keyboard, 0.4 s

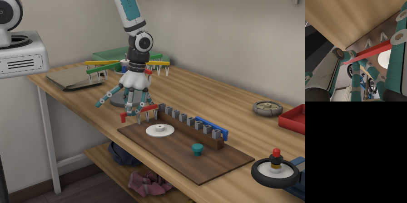R -106 539 1293, -20 97 -11, 49 0 -87, 9, tips 0 -13 146, 110 -35 132, 7 10 146, -7 10 146, -111 -36 131. Base. Camera 1387, -2 36 93, 100 5 0

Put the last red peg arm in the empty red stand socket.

> a8 r31 w4 q1 x9 thumb 0 7 -6 index -9 3 7 middle -3 -5 -4 ring 2 -4 -4 little 7 2 5
